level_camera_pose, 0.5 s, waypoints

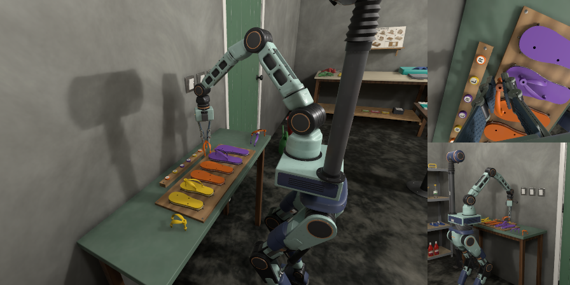R -73 513 1095, -1 100 0, 99 1 14, 14. Base. Camera 612, -2 44 90, 100 6 0
R482628524499600500599501514014 B500500500

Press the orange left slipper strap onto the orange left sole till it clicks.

R474627489500600499575501566000
